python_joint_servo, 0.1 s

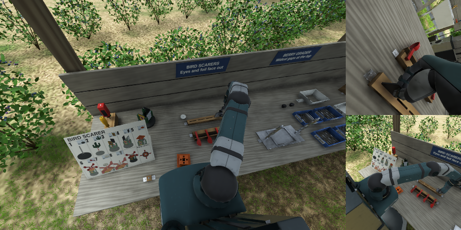R joints 34 75 47 88 140, 539 -313 67, 21 32 -92, -98 4 -21, 0, tips 15 33 125, 22 47 121, 7 47 119. Torso joints 709. Base. Camera 13 160 852, 59 -11 -80, -17 -98 0
arm.servo_j([0.596, 1.310, 0.815, 1.543, 2.439])
arm.gripper.move(0.000)
arm.move_thumb(0.015, 0.033, 0.125)
arm.move_index(0.022, 0.047, 0.121)
arm.move_middle(0.007, 0.047, 0.119)
torso.move(0.709)
base.move(0.000, 0.000, 0.000)

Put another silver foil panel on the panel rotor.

arm.move_thumb(0.015, 0.044, 0.122)
arm.move_index(0.020, 0.041, 0.118)
arm.move_middle(0.005, 0.042, 0.116)
